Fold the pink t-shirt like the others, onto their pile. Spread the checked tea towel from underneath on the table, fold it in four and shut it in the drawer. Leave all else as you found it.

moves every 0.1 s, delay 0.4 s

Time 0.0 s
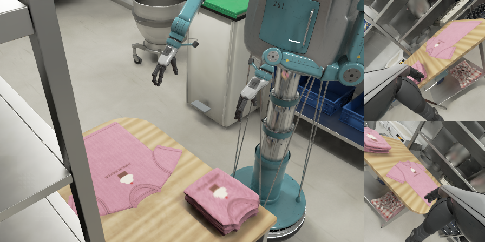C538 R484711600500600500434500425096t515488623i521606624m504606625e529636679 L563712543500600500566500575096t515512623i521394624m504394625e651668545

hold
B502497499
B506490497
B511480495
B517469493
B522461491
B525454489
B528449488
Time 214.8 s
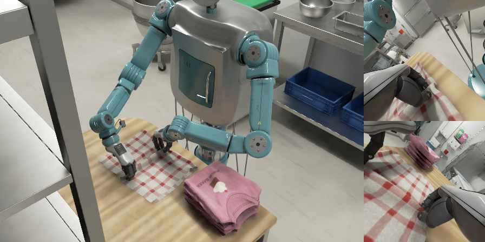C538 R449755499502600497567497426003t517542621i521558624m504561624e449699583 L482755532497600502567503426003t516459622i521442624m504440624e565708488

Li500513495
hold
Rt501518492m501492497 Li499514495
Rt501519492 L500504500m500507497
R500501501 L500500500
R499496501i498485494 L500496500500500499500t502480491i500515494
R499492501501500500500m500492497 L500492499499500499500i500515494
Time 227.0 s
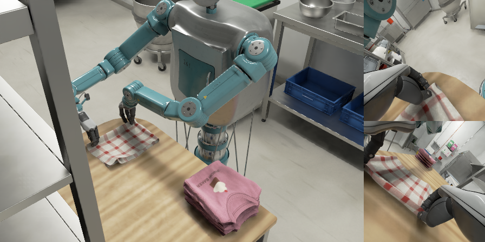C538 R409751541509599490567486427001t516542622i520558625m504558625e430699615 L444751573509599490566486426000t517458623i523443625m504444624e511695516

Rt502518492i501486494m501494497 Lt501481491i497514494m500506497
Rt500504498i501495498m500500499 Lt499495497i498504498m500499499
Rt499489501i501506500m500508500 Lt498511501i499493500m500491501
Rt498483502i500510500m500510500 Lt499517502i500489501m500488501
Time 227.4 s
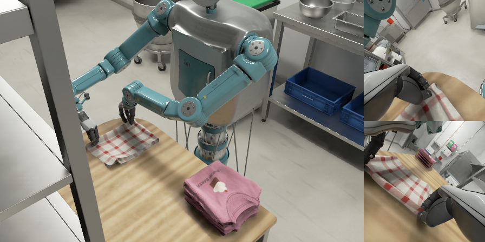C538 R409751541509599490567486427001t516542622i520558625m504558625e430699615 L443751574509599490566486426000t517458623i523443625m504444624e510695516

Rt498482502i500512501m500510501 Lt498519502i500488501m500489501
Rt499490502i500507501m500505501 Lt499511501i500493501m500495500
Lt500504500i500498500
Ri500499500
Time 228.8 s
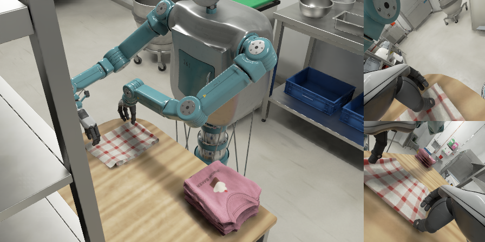C538 R409747541507599492566489426039t515520625i521574626m504574626e429698616 L443747573507599492567489426033t515477624i521429625m504429625e510693513

R510476511501506500500 L513481484504488504500e517501475
R512478513501506500500 L515483481504488504500
R513480513501505500500 L517485480503489504500
R513484513501505500500 L517488480503490504500
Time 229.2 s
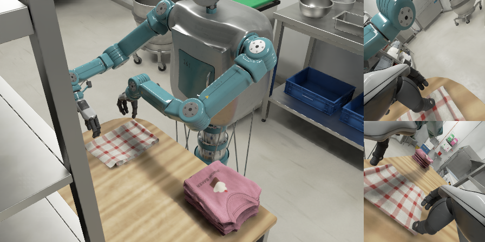C538 R411737543504600494562492422045t515517625i521577626m504577626e428697622 L445737571501600497576498435034t515478624i521429626m504428625e511690506

R511487511501504500500 L514492482502492503500
R507493507 L508496489
L503499496500499500500
hold
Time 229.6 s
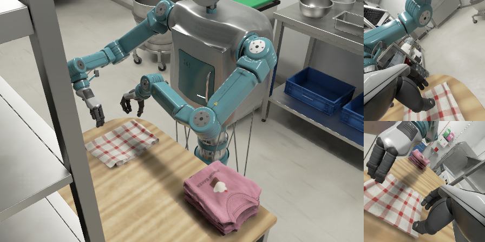C538 R416728549503600495555494417045t515517625i521577626m504577626e427696631 L451730564494600502585506448034t515478624i521429626m504428625e520691495

hold
L500500500
B497500500
B490501500
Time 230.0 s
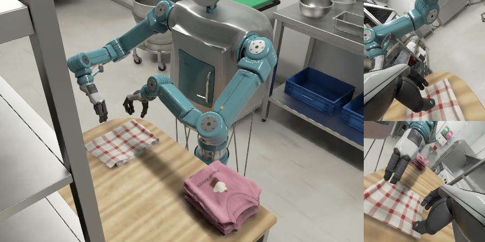C538 R418725551503600495553495415045t515517625i521577626m504577626e427696635 L454729560492600504588509453034t515478624i521429626m504428625e526693491

B479501500
B467502500
B457503500
B449503500
B443504500
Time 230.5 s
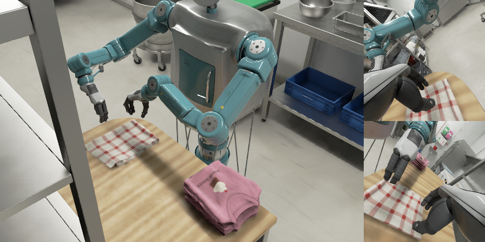C538 R419726552503600496553495415045t515517625i521577626m504577626e429696636 L455729561493600504588508453034t515478624i521429626m504428625e527693492

B439504500
B437504500
B437504500
B439504500
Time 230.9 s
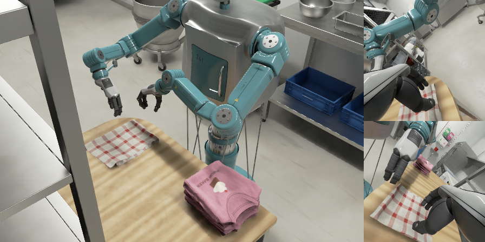C538 R434725563503600496553495415045t515517625i521577626m504577626e443696647 L470729572492600504588508453034t515478624i521429626m504428625e541693504

B443504500
B448503500
B456502500
B465502500
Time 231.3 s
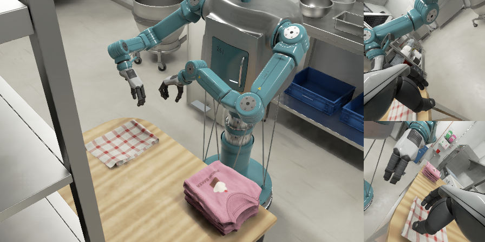C538 R456725581503600495553495415045t515517625i521577626m504577626e465696665 L492729590492600504588508453034t515478624i521429626m504428625e563693521

B475502500
B486501500
hold
hold
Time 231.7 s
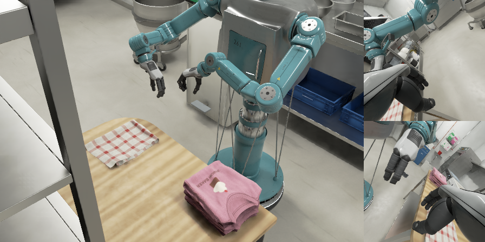C538 R475725596503600495553495415045t515517625i521577626m504577626e484696680 L511729605492600503588509453034t515478624i521429626m504428625e582693536

hold
hold
hold
hold
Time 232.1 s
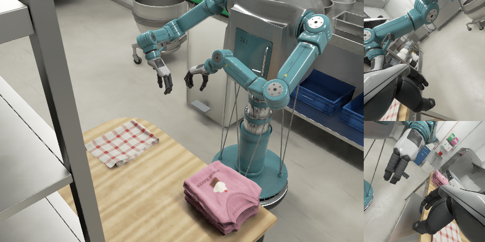C538 R481725601503600495553495415045t515517625i521577626m504577626e490696684 L517729609492600503588509453034t515478624i521429626m504428625e588693540

hold
L504501496500497502500
L508501492500494504500
L511501489501492505500
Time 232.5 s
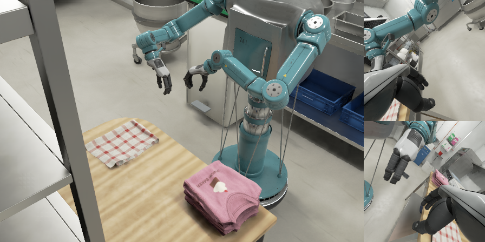C538 R480725600503600495553495415045t515517625i521577626m504577626e489696684 L516729609492600504588508453034t515478624i521429626m504428625e587693540

L511501487501491505500
L512501486501490505500
L513502485501489506500
L513502484500488507500
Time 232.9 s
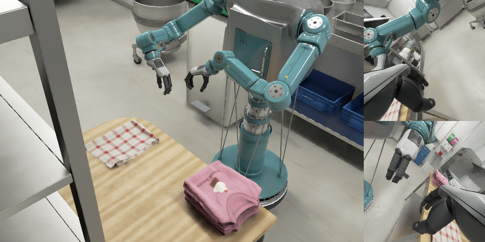C538 R480725600503600495553495415045t515517625i521577626m504577626e489696684 L518729607489599503590511457034t515478624i521429626m504428625e590694539

L514502482500488507500
L515503480501488507500
L515503479501487507500
L516503478500486508500e533508499
